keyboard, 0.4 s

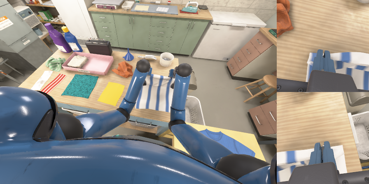R 266 538 478, 12 82 56, 98 0 -21, 7. L 54 537 507, 12 83 55, 98 0 -22, 3. Base. Camera 709, 0 85 53, 100 0 0

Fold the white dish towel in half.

R> a10 f3 s58 x2 L> a10 f3 s58 z3
